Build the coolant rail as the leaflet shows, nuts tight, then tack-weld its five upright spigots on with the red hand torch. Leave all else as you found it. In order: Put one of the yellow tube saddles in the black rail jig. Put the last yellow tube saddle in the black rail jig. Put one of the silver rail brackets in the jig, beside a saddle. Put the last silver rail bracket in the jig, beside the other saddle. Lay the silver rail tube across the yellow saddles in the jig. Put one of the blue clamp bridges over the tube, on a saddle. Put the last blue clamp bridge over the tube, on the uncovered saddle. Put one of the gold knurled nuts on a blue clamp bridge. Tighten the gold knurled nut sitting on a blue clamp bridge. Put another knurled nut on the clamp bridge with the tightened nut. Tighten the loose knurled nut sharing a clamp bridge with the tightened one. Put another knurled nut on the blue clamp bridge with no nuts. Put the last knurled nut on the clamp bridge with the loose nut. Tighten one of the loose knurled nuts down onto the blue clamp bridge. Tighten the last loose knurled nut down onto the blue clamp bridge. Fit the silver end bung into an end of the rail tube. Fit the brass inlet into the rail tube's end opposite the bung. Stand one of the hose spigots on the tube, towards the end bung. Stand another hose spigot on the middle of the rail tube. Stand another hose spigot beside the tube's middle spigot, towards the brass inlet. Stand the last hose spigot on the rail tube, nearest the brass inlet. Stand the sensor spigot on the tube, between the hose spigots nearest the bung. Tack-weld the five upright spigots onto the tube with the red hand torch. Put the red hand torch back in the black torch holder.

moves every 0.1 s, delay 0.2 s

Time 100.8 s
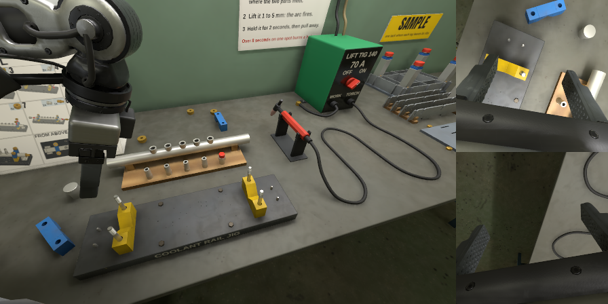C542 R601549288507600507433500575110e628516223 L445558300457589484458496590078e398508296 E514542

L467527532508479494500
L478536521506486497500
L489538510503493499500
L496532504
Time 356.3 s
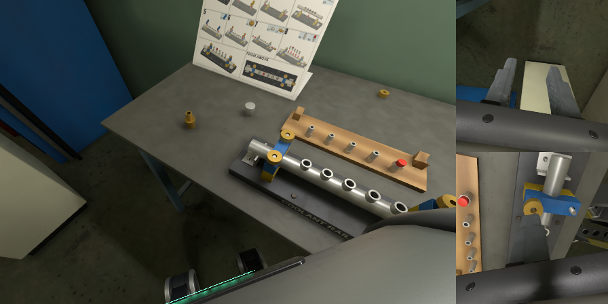C553 R589562279491600495475493403000e616515214 L397546284492599506438500421038e373519220 E483554

R500500500497532498500
hold
R500500500500501500500
hold
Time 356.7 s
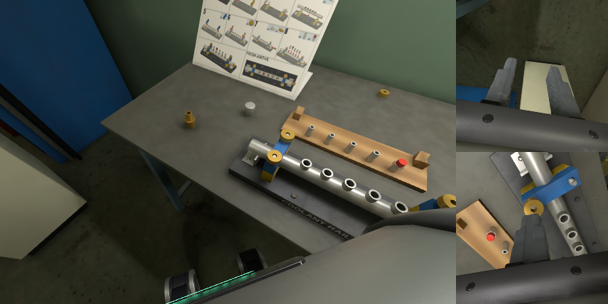C553 R589562279492600495424491436000e615511213 L397546284492599506438500421038e373519220 E483554

hold
hold
R500500500500500500538
hold
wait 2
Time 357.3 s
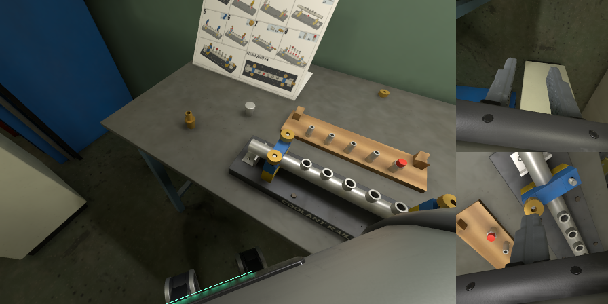C553 R589562279492600495424490435000e615511213 L397546284492599506438500421038e374519220 E483554

hold
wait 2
R499494499e501503500
R499489499
hold
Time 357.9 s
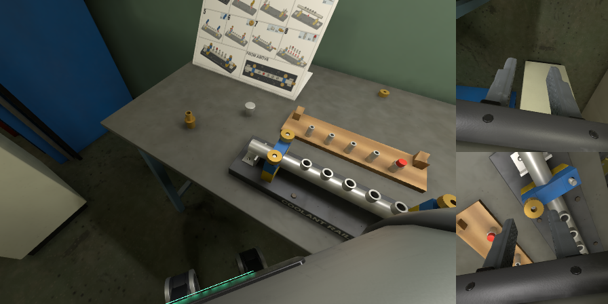C553 R589561279492600495424490436038e615511213 L397546284492599506438500421038e374519220 E483554

R500500500500500499500
R500502500
hold
hold
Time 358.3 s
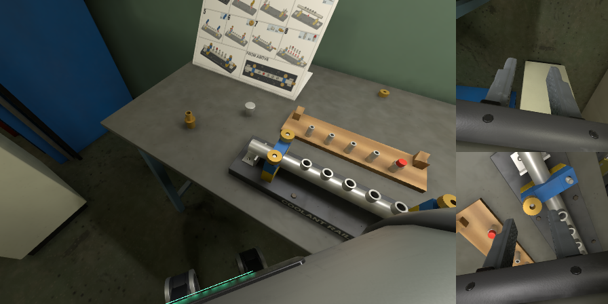C553 R589559279492600495424491435038e615511213 L397546284492599506438500421038e373519220 E483554

R501502501
hold
hold
hold
R500500500501500500497
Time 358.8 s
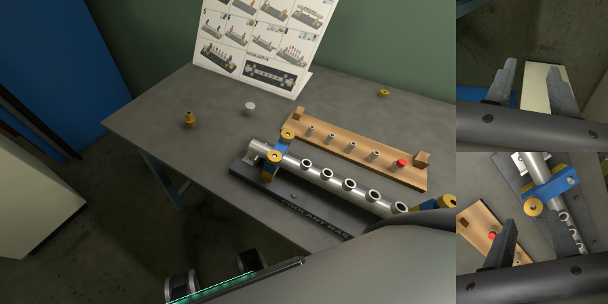C553 R589560279492600495424491435038e615511213 L397546284492599506438500421038e374519220 E483554

R500500500501500500497
R500500500501487500500
R500500500502464501500e508517505
R500501500504449502500
R500501500504445503500
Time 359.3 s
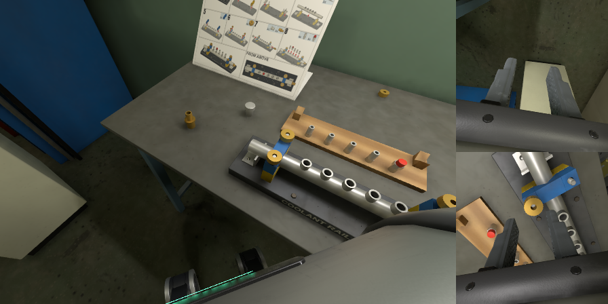C553 R589560279493600496430492429035e615512213 L397546284492599506438500421038e374519220 E483554

R500500500504445502500e507521509
R500500500504444502500
R500500500504444502500
R500500500504444502500e503510504
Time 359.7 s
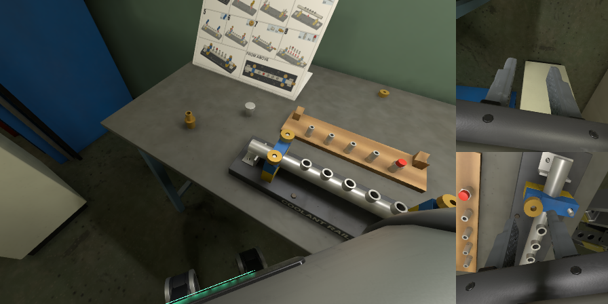C553 R589560279492600496503496400035e619522216 L397546284492599506438500421038e374519220 E483554

R500500500504444502500e500499500
R500500500504444502500
R500500500504445503500e500501500
R500500500504445503500e500500498
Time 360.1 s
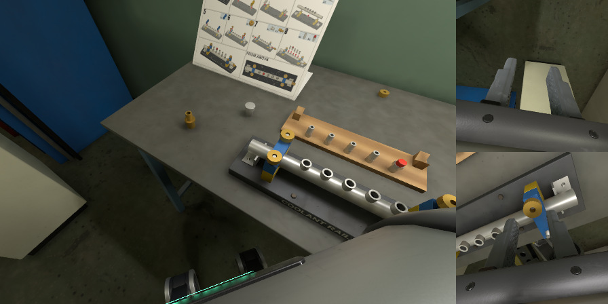C553 R589560279493600496578503438035e620526218 L397546284492599506438500421038e373519220 E483554

R500500499505444502500e499502499
R500500500505444502500e499500499
R500500500504444503500e500500500
R500500500504444503500e500500499
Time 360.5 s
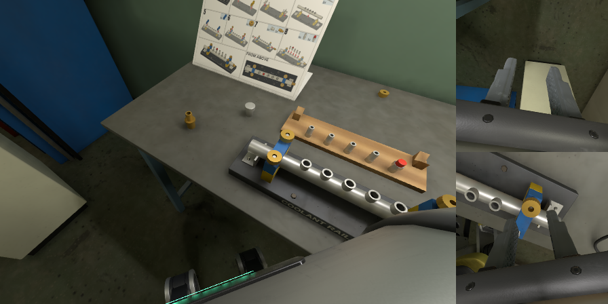C553 R589560279493600496599508507035e620527218 L397546284492599506438500421038e374519220 E483554

R500500500504444502500e500498498
R500500500504444502500e501501501
R500500500504444502500e500499499
R500500500504444503500e500500500
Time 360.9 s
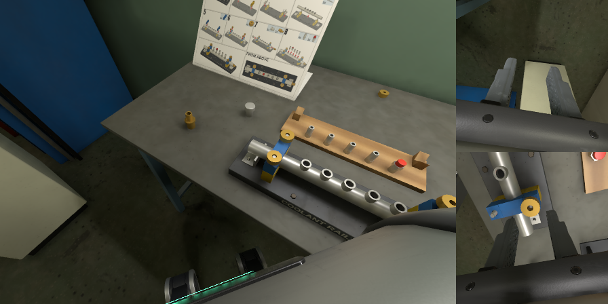C553 R589560279493600496550507587035e620527218 L397546284492599506438500421038e373519220 E483554

R500500500504444503500e500500500
R500500501504444502500e501500500
R500500500505444502500e500502500
R500500500504444503500e500499498
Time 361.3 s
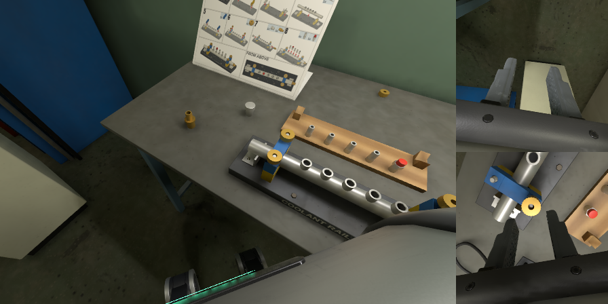C553 R589560279492600496466502594035e620527218 L397546284492599506438500421038e374519220 E483554

R500500500504445502500
R500500500504445502500
R500500500503457502500
R500500500502479501500
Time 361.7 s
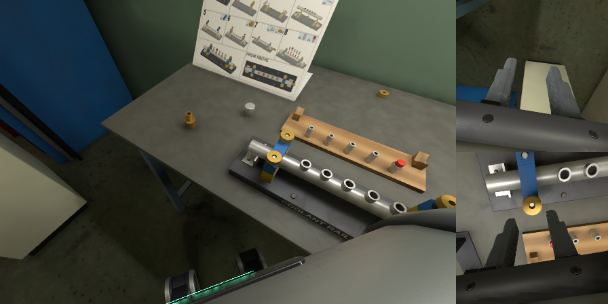C553 R589560279493600496407495536035e620528219 L397547284492599506438500421038e373519220 E483554

R500500500500495500465
hold
hold
hold
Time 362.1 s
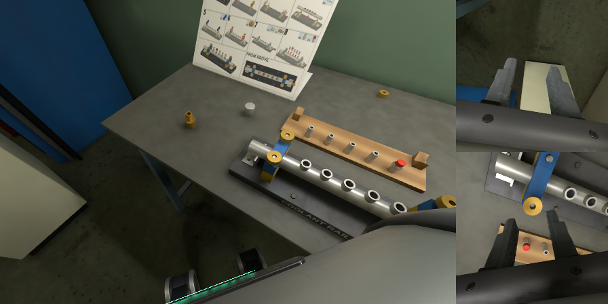C553 R589560279492600496400492497035e621532220 L397547284492599506438500421038e373519220 E483554

R500500500499513499500
R500500500498536498500
R500500499497551498500
R500500500496555498500
